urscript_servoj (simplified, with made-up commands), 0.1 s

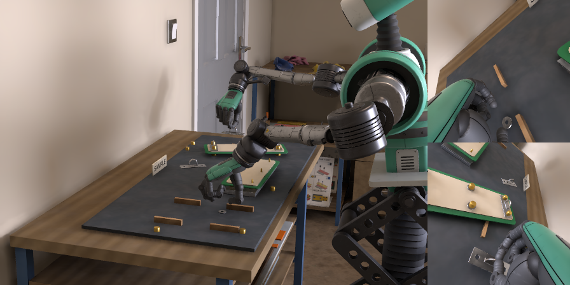R joints 71 47 -44 45 96 -92 -87, 577 -402 55, 0 -1 -100, 20 98 -1, 0, tips 17 38 106, 19 50 107, 7 44 69, -10 40 61, -21 40 56. L joints 35 88 -47 136 40 -56 63, 418 274 32, 0 0 -100, -100 0 0, 20, tips 17 -22 106, 17 -72 107, 7 -43 74, -10 -40 66, -21 -39 60. Torso joints 228. Base. Camera -3 1742 600, 28 -92 -26, -96 -29 1
right: servoj([1.2364, 0.8176, -0.7652, 0.7828, 1.6718, -1.6059, -1.5179])
right: rq_move(255)
right: set_thumb([0.017, 0.038, 0.106])
right: set_index([0.019, 0.050, 0.107])
right: set_middle([0.007, 0.044, 0.069])
right: set_ring([-0.010, 0.040, 0.061])
right: set_little([-0.021, 0.040, 0.056])
left: servoj([0.6143, 1.5360, -0.8263, 2.3813, 0.6989, -0.9810, 1.1035])
left: rq_move(202)
left: set_thumb([0.017, -0.022, 0.106])
left: set_index([0.017, -0.072, 0.107])
left: set_middle([0.007, -0.043, 0.074])
left: set_ring([-0.010, -0.040, 0.066])
left: set_little([-0.021, -0.039, 0.060])
set_torso([0.228])
set_base([0.000, 0.000, 0.0000])

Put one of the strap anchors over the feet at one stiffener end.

right: servoj([1.1669, 0.9225, -0.7701, 1.0727, 1.7535, -1.5774, -1.3588])
right: set_thumb([0.019, 0.050, 0.099])
right: set_index([0.021, 0.039, 0.100])
right: set_middle([0.007, 0.044, 0.066])
right: set_ring([-0.010, 0.040, 0.059])
right: set_little([-0.021, 0.040, 0.054])
left: servoj([0.6131, 1.5352, -0.8277, 2.3801, 0.6970, -0.9799, 1.1036])
left: rq_move(201)
left: set_index([0.017, -0.071, 0.107])
left: set_ring([-0.010, -0.041, 0.066])
set_base([0.000, 0.000, 0.0001])
